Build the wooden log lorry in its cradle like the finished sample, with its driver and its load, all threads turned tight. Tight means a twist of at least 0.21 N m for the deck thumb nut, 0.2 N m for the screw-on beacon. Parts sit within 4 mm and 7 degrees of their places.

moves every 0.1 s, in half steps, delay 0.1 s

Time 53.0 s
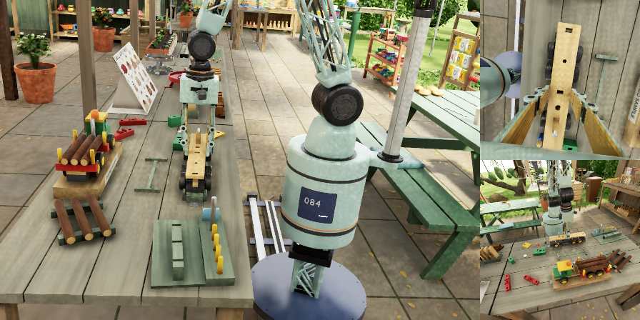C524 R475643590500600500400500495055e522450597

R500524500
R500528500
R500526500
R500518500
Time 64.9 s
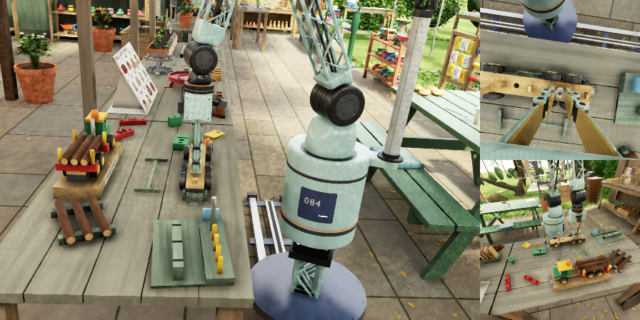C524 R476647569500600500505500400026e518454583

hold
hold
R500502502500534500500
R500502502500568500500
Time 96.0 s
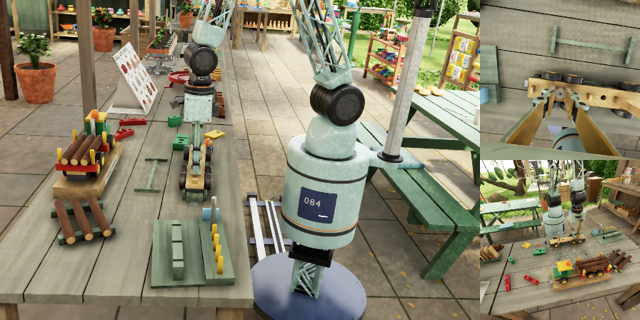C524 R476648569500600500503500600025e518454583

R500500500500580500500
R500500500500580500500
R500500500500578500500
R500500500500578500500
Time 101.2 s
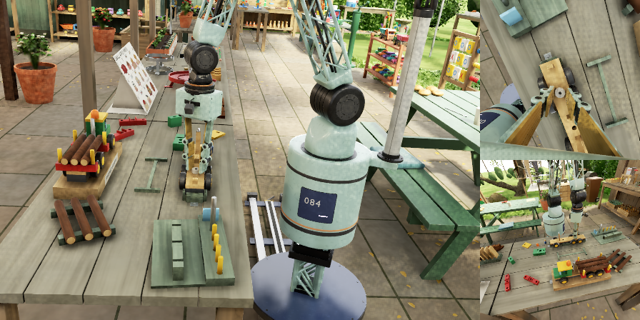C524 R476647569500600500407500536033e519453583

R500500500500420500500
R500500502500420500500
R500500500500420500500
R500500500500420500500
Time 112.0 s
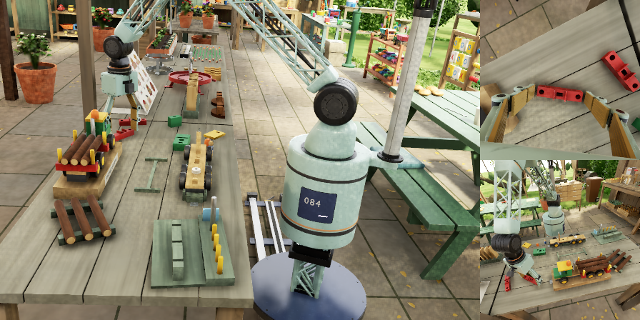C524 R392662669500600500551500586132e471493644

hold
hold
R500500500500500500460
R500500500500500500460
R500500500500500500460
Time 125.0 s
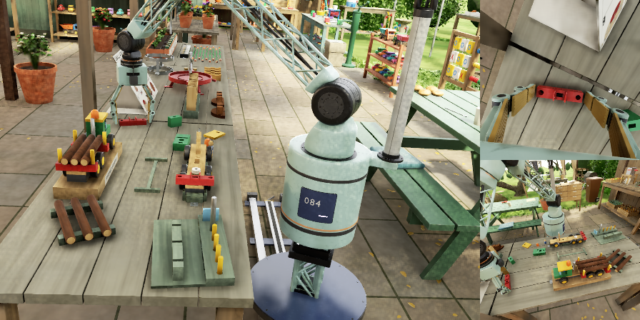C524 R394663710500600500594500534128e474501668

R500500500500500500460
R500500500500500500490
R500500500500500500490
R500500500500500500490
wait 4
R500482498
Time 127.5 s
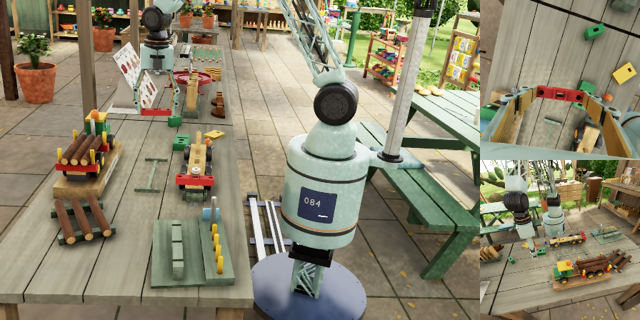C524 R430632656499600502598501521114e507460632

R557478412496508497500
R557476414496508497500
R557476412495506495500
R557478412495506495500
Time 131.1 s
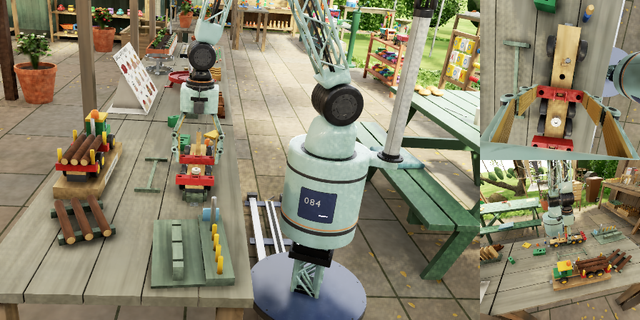C524 R475649589500600500600500505114e515454595

hold
hold
R500498500
R500482500
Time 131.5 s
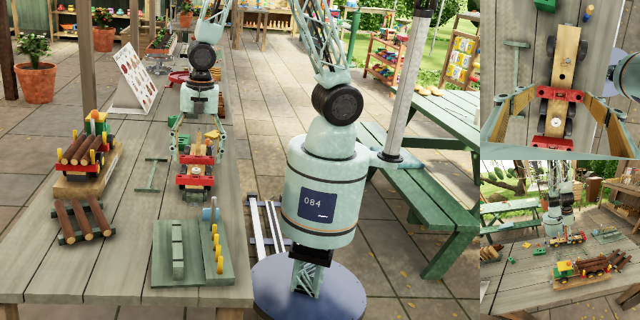C524 R475649589500600500600500505128e515454595

R500462500
R500436500
R500418502500500500460
R498408514500500500460
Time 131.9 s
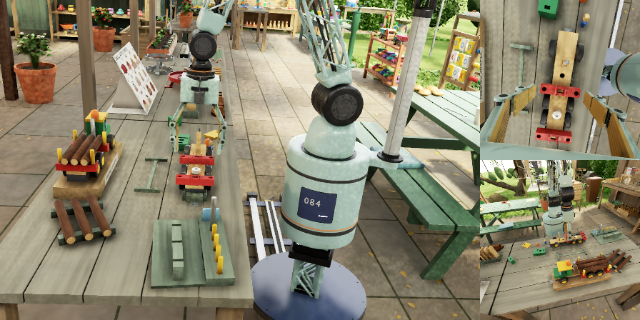C524 R475639589499600500600501505128e524449597

R491416529500502498460
R483436554500502498460
R477456575502502498464
R472480593502502498500
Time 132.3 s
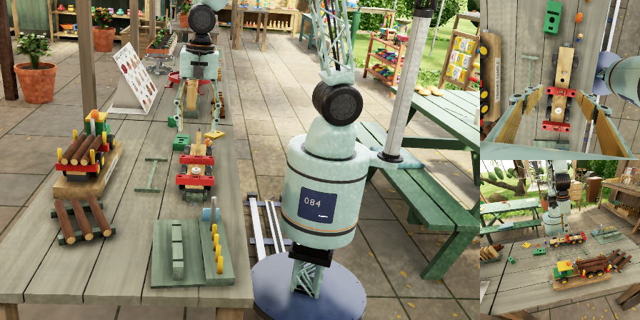C524 R473622597499600499600501504086e542443603

R469498600
R468514604504502499500
R470522602504504501500
R470530602
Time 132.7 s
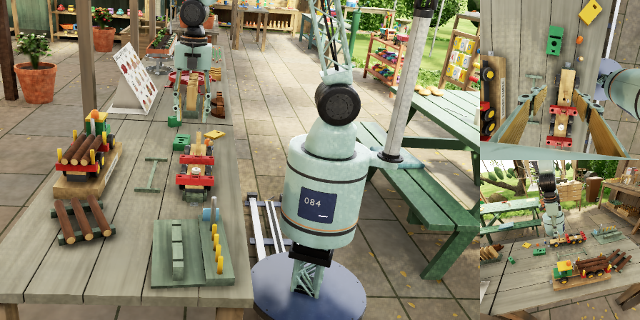C524 R466622618500600498600500502072e539444611

R473534601506502501500
R471542599506504501500
R472548595
R473554589506502501500
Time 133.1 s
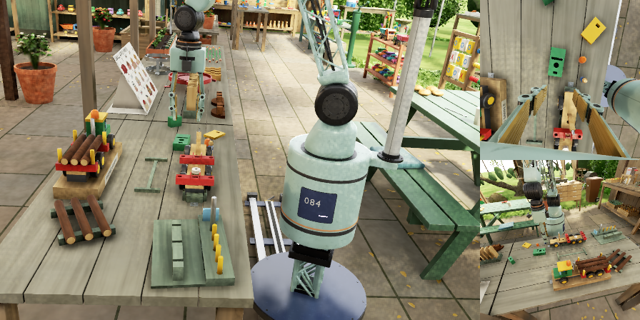C524 R460630640500600497600500500072e528448623

R478560580
R483560562506502501500
R489556541
R494546523
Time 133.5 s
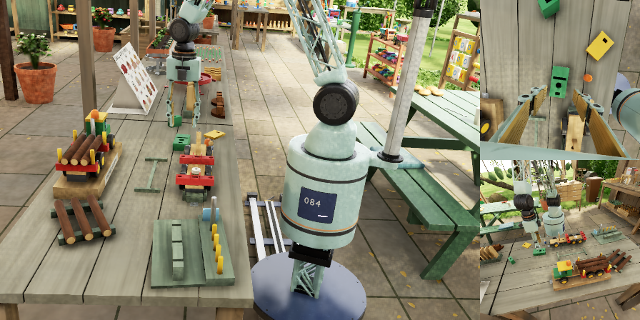C524 R455642655501600498600499498072e514456634

R498538514
R499526506
R500520502
R500512502
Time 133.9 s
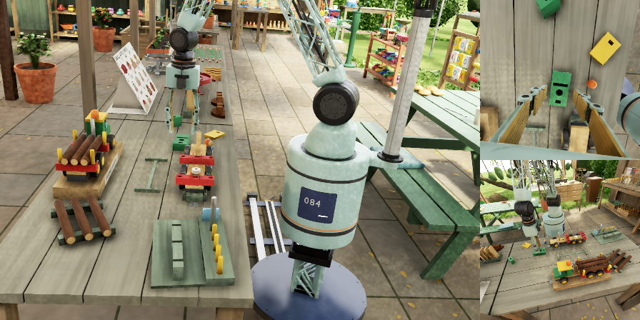C524 R454649657500600500600500498072e508461638

R500508502
R500504500
hold
hold
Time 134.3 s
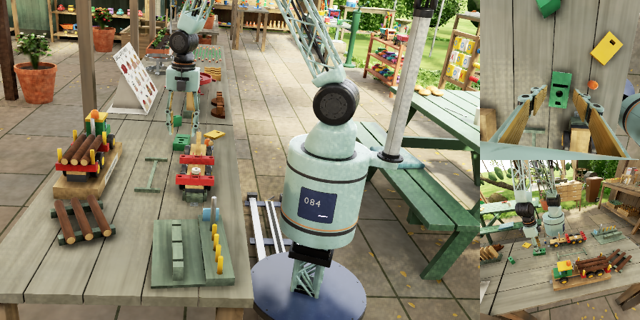C524 R454651657500600500600500498072e506462638

hold
R500512500
R498524500
R498530500
R500528500
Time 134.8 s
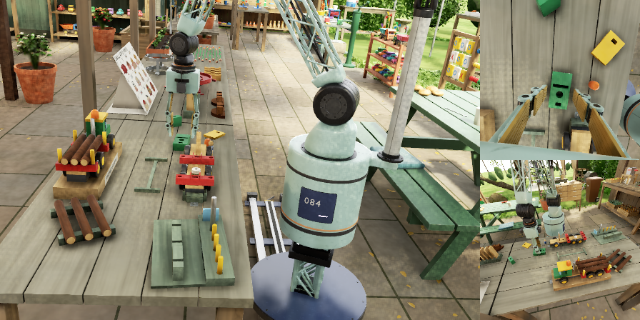C524 R454653657500600500600500498072e504463639

R500522500
R500516500
hold
R500502500
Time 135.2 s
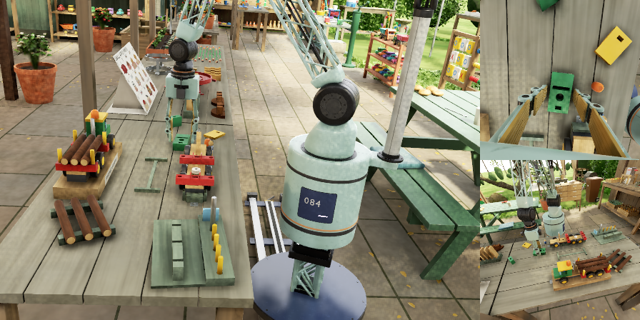C524 R454658657500600500600500498072e500466640

hold
R500500500500500500460
R500500500500500500460
R500500500500500500460
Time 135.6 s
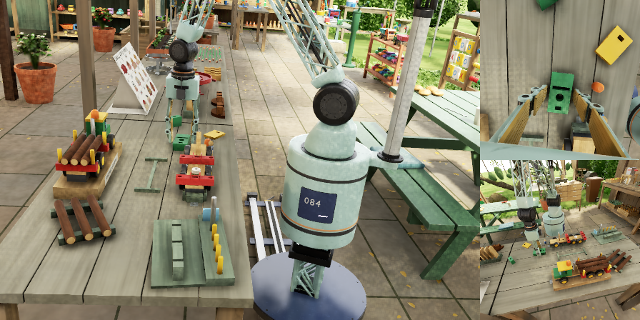C524 R454659657500600500600500498072e500466640

R500500500500500500460
R500500500500500500460
R500500500500500500490
R500500500500500500490
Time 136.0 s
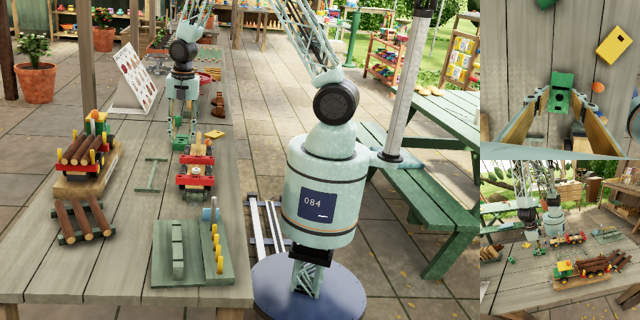C524 R454659657500600500600500498055e500467640

R500500500500500500490
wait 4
R500482500
R500462500
R503434496
R504414490500498500500
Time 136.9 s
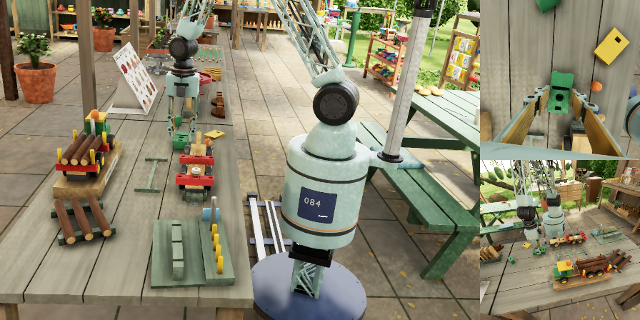C524 R454655657500600500600500498055e503464639

R511400482
R515400472500496500500
R522408455
R528418440498496498500
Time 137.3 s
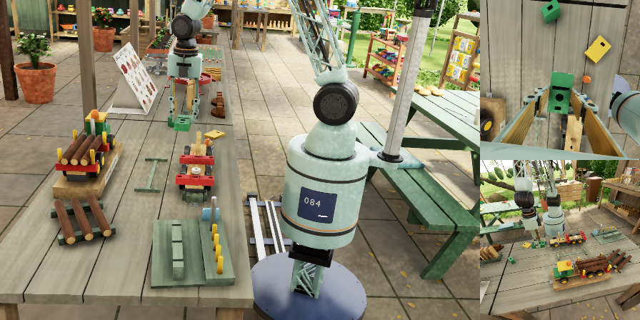C524 R456634653499600501600501500055e521453631

R535436425
R541454416498496498500
R543470414498496498500
R540478418496496497500
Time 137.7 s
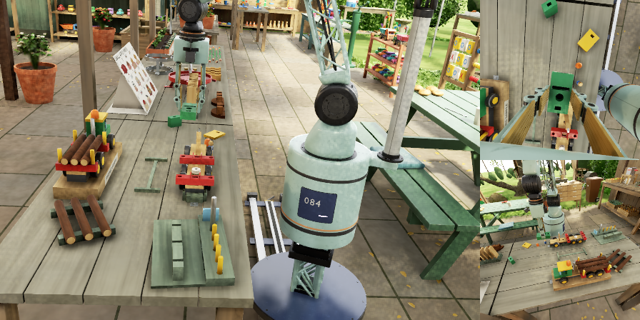C524 R465619636499600502600501503055e541443617

R534486431
R527494446
R521502461
R515508470
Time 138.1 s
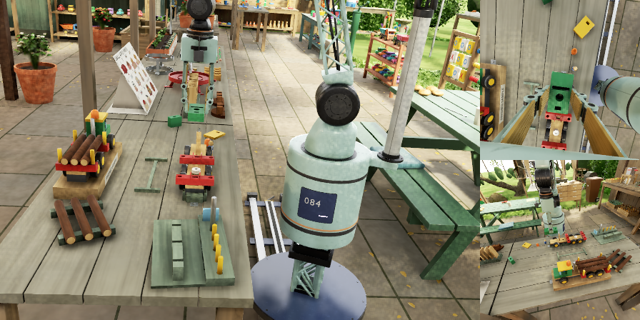C524 R471616623499600502600501504055e547441612

R510510479
R506512489
R503510494
R500508498
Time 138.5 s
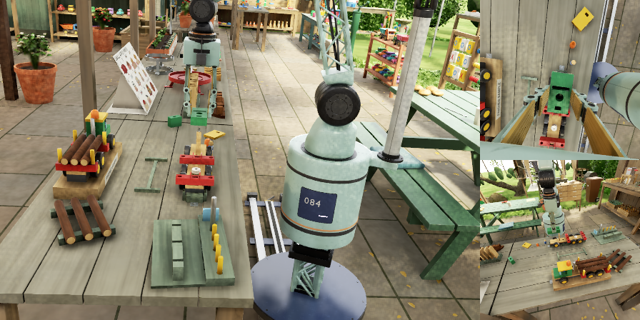C524 R474618618500600501600500504055e547441611

R500504500
hold
hold
R500510500
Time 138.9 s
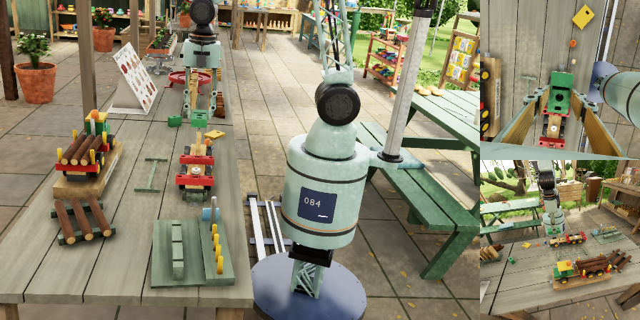C524 R474619618500600500600500504055e546442611

R500520498
R500526498
R502526500
R500534500
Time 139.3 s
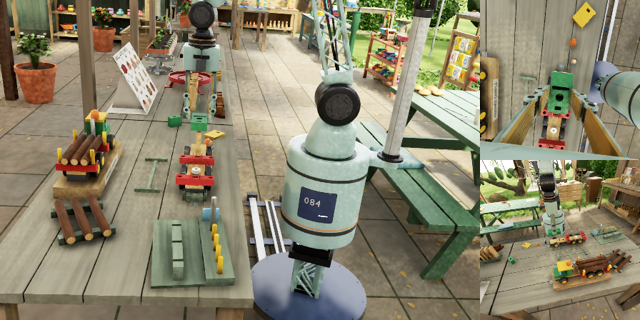C524 R474623618500600501600500504055e542443612

R500544500
R500556500
R500564500
R500560500
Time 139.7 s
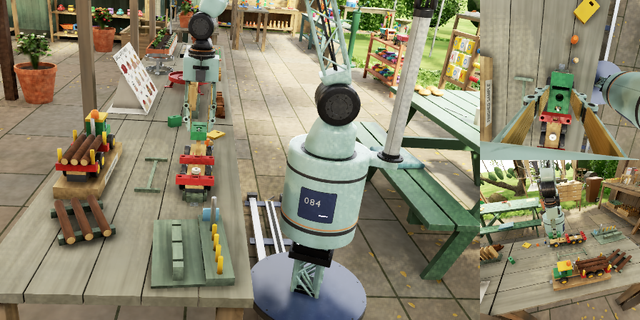C524 R474633618500600500600500504055e532446612

R500548500
R500534500
R500522500
R502508500
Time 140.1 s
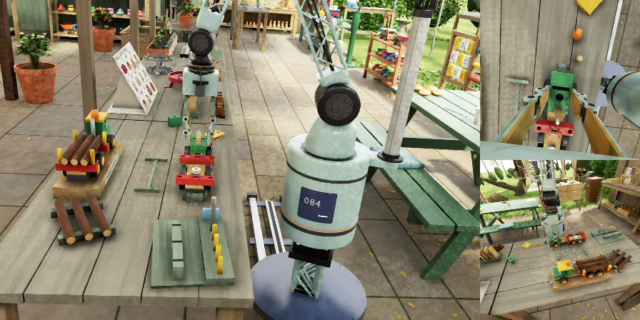C524 R474644618500600501600500504055e520451614

hold
hold
R500502500500500500512
hold
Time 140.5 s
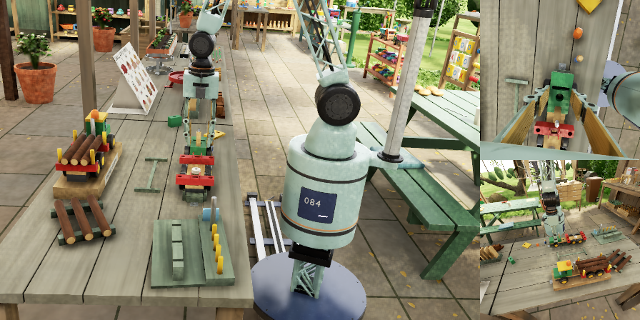C524 R474645618500600501600500504055e519452614

hold
hold
R498490500
R498476500
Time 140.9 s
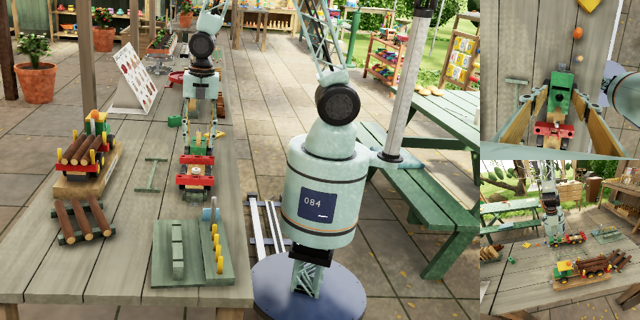C524 R474646618500600501600500504067e519452614

R503466507500500500469
R509466520
R517472541
R527482567
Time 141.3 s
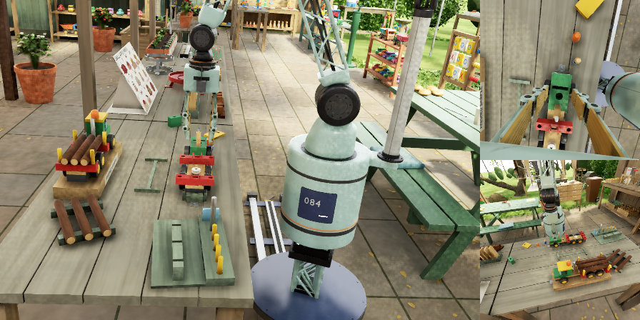C524 R474639620500600501600500504058e526448614

R531494580500498498500
R531502578
R527512566
R520524550
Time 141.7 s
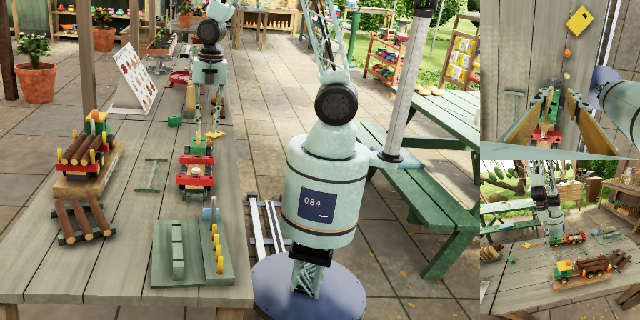C524 R481637636500600499600500505036e532447623

R512530535504500499500
R507528519
R505522509
R502518502
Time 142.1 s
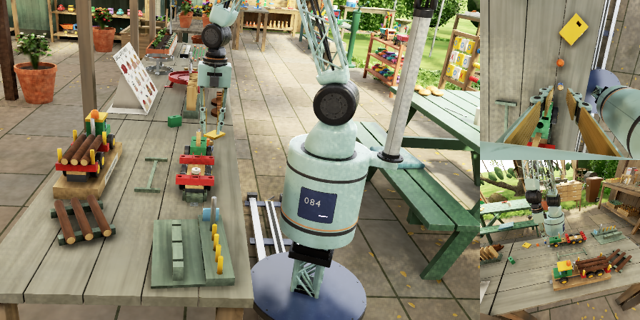C524 R484642644500600499600500505036e527449629

R502514502
R498510500
R500506500
hold
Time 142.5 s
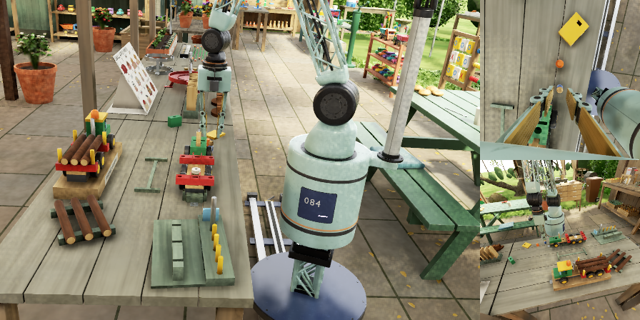C524 R484646644500600500600500505036e524451630

hold
hold
R500516500
R500536500
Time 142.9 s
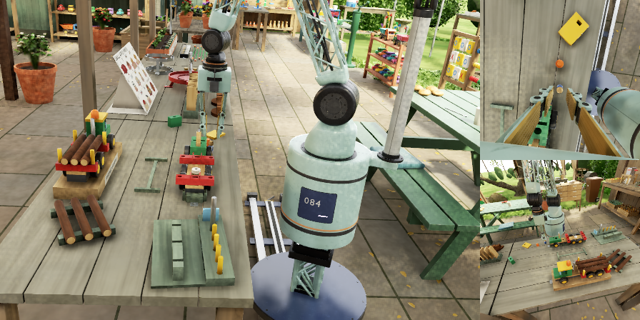C524 R484646644500600500600500505036e524451630

R498548500
R500546498
R500536500
R500522500
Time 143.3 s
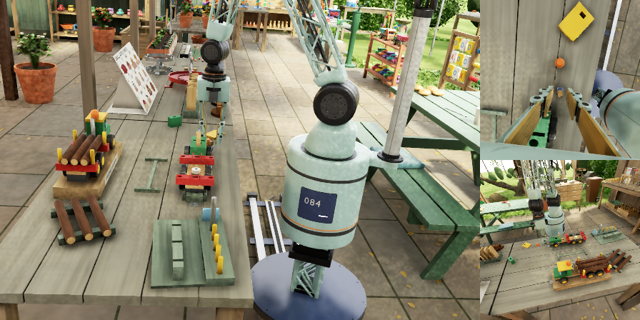C524 R484656644501600500600499505036e513457634

R502510500500500502500
hold
hold
R498498500500500500464
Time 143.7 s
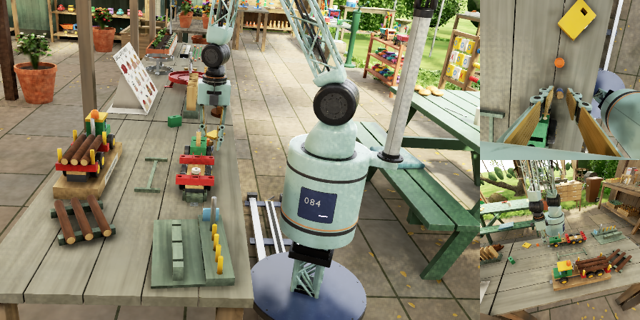C524 R484658644500600500600500506036e510459635

hold
hold
hold
hold
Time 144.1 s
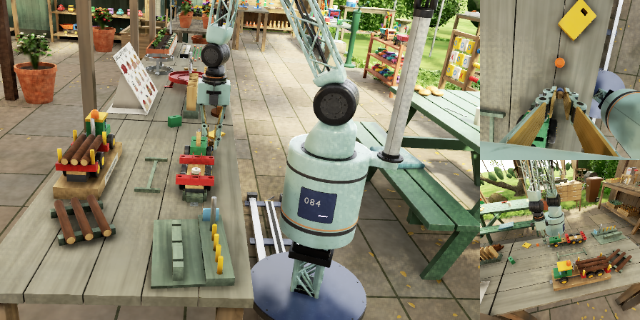C524 R484658644500600500600500506019e510459635

hold
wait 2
R500484500
R500464498
R499438494
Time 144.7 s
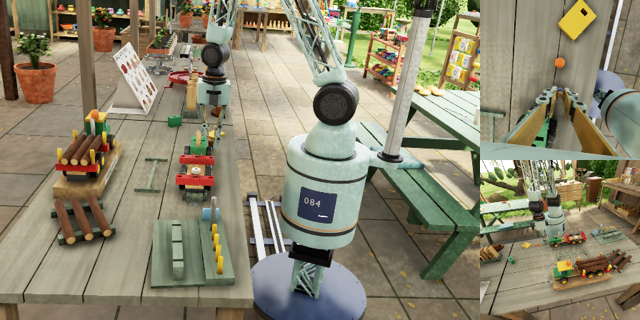C524 R484657644500600500600500506018e512458634

R494420487
R491410472
R485414457
R478430437
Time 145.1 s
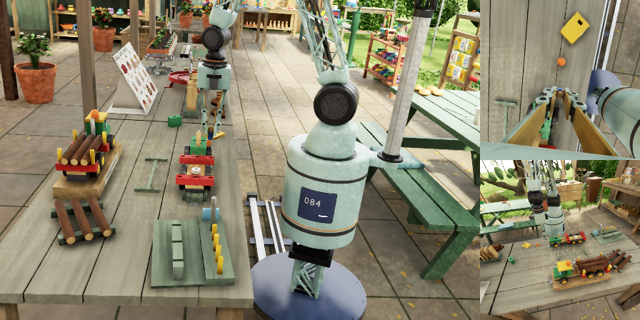C524 R483640641499600501600501505018e529448626

R473448422
R471468420496502499500
R474482427
R478500439
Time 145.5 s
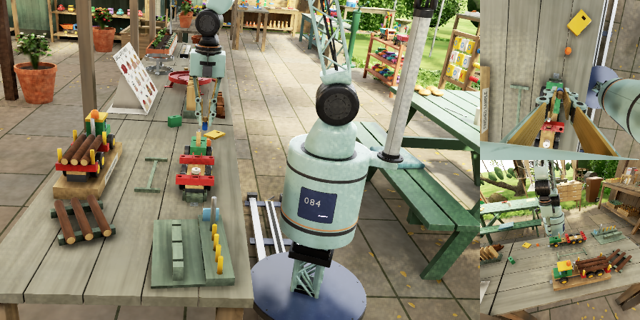C524 R478628626500600503600500505018e539444615

R486514453
R490526474
R497528491
R500526500
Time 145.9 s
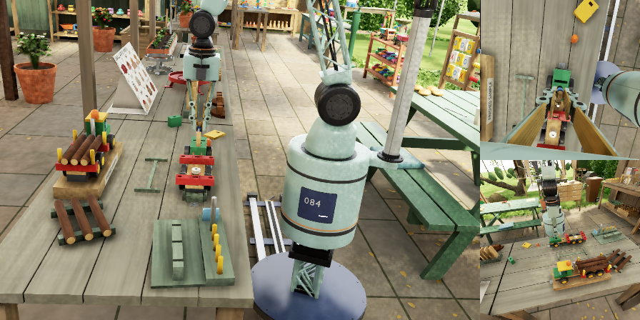C524 R474630616500600501600500505018e535445611

R502518500
R500512500
R498508500
R500504498
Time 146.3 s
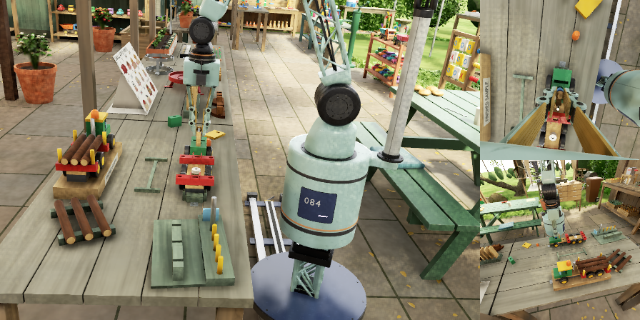C524 R474634616500600500600500504018e531446612

R500502498
hold
hold
R500508500
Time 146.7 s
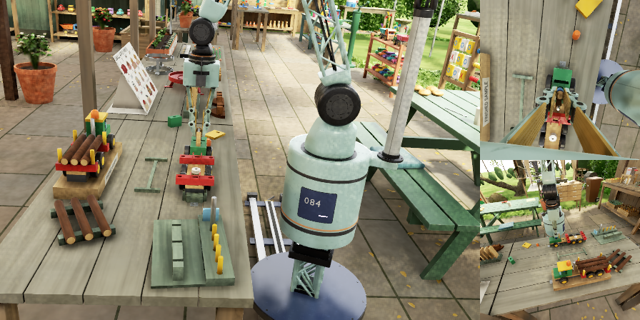C524 R474635616500600500600500504018e530447612

R502516500
R500520500
R500518500
R500518500
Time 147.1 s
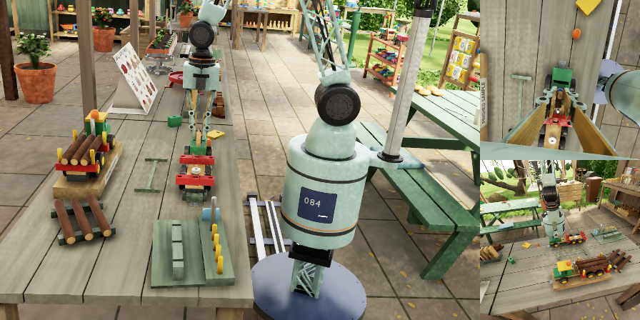C524 R474638616500600500600500504018e527448612

R500514500
R500506500
hold
hold
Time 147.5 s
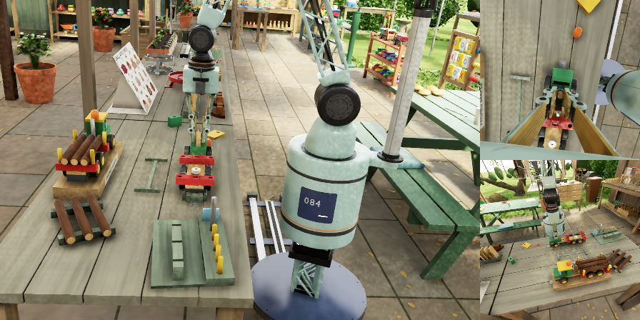C524 R474640616500600500600500504018e524449612

R500500500500500498513
hold
hold
hold
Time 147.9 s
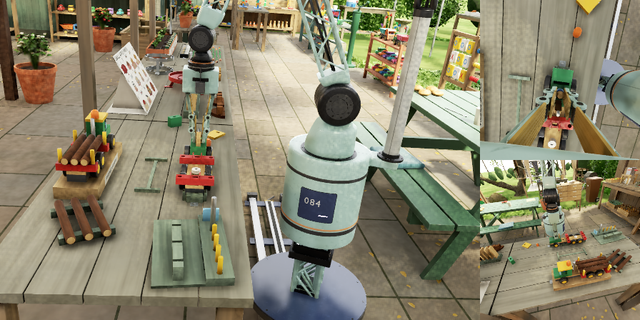C524 R474641616501600500600499504021e524449612

R500498500
R500482500
R500464500
R502440500
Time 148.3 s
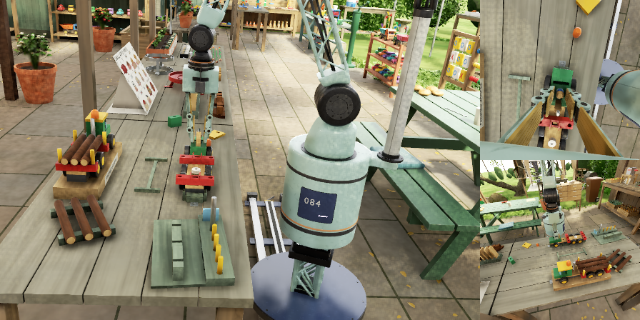C524 R474639616500600500600500504031e526449612

R500424498500500500528
R503426484
R504444466
R509470437498498500500
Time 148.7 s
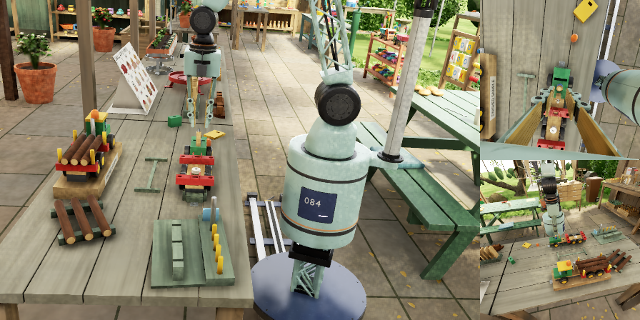C524 R474624614500600500600500504037e542443610

R515490409498496500500
R518508395
R516516393498496498500
R516522393
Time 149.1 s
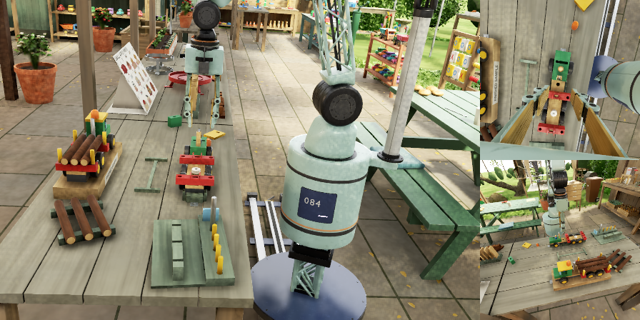C524 R477621597499600501600500506059e547441603

R518524394494496499500
R520524394
R518522394494496499500
R518524394494496499500
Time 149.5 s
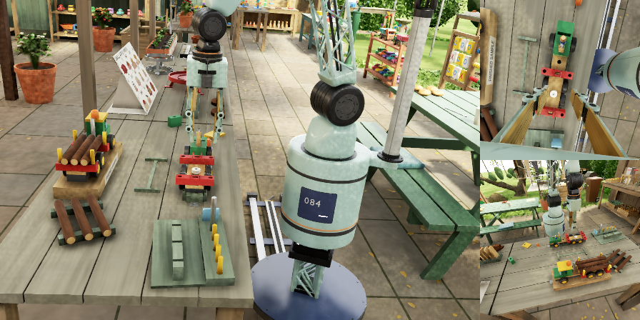C524 R481625574499600503600500508059e544443592

R518524394492496499500
R518524394492496499500
R518524392
R518524392494496497500
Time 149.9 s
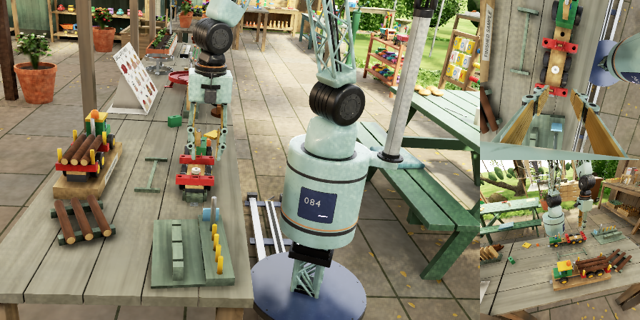C524 R484630551499600502599501511059e540446580

R518522394
R517522397494496499500
R518522406
R514524419
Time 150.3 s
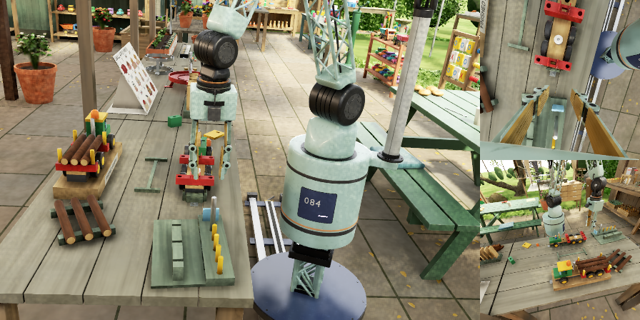C524 R488635529499600503599501514059e537450565

R511524435
R510522455494498497500
R507522471
R501520482
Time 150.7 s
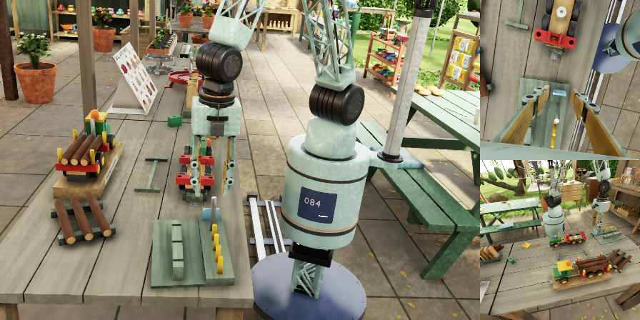C524 R491640514500600502599500515059e535455554

R502516488
R501512494
R500508498
R500504500
